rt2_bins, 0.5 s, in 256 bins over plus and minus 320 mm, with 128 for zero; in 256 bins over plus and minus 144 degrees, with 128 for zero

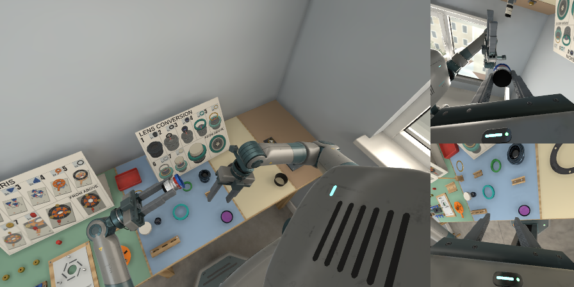R 376 -63 187, -1 42 -91, -36 -85 -39, 70. L 454 93 309, 0 -97 26, 93 -10 -36, 50. Base. Camera 123 120 1004, 49 -30 -82, -49 -87 3

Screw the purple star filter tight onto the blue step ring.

0 116 120 86 112 128 147 110 128 128 128 122 168 113 176 128 128 128
